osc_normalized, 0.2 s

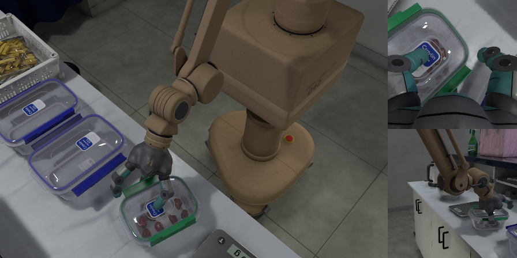R 92 -703 90, 16 -64 -76, -98 -15 -8, 89, tips 0 -54 119, 48 28 120, -49 28 120. Camera 486 -934 882, -43 45 -79, 72 70 0

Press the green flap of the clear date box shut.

[0.014, -0.003, 0.043, 0.059, 0.206, -0.004, -0.37, 0.000, 0.000, 0.000, 0.000, 0.000, 0.000, 0.000, 0.000, 0.000]
